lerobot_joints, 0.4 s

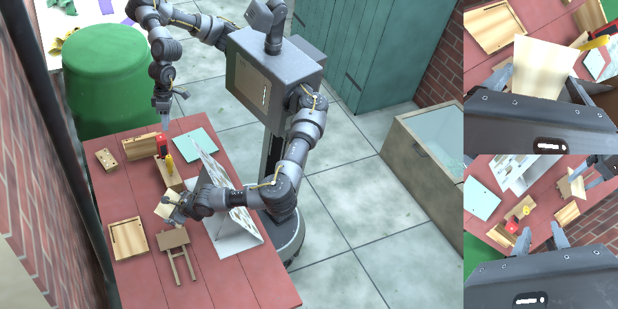R joints 123 19 -103 114 -65 20 46, 475 -67 405, 11 18 -98, 58 79 21, 41. L joints 88 37 -111 90 -34 20 -90, 576 142 190, 4 -64 -77, -86 -41 30, 105. Torso joints 836. Base. Camera 990 998 1576, -40 -52 -75, -81 58 4
{"right_j1.pos": 122.6, "right_j2.pos": 18.5, "right_j3.pos": -102.9, "right_j4.pos": 113.7, "right_j5.pos": -64.7, "right_j6.pos": 19.6, "right_j7.pos": 45.8, "right_grip.pos": 37, "left_j1.pos": 88.2, "left_j2.pos": 37.0, "left_j3.pos": -110.8, "left_j4.pos": 89.8, "left_j5.pos": -33.6, "left_j6.pos": 19.9, "left_j7.pos": -89.8, "left_grip.pos": 96, "t1.pos": 836.4, "forward.pos": 0.0, "left.pos": 0.0, "turn_left.pos": 0.0}

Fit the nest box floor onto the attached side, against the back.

{"right_j1.pos": 123.6, "right_j2.pos": 14.2, "right_j3.pos": -102.2, "right_j4.pos": 106.7, "right_j5.pos": -62.3, "right_j6.pos": 22.2, "right_j7.pos": 33.9, "right_grip.pos": 37, "left_j1.pos": 86.4, "left_j2.pos": 36.0, "left_j3.pos": -105.5, "left_j4.pos": 91.1, "left_j5.pos": -22.6, "left_j6.pos": 38.2, "left_j7.pos": -106.8, "left_grip.pos": 87, "t1.pos": 836.5, "forward.pos": 0.0, "left.pos": 0.0, "turn_left.pos": 0.0}
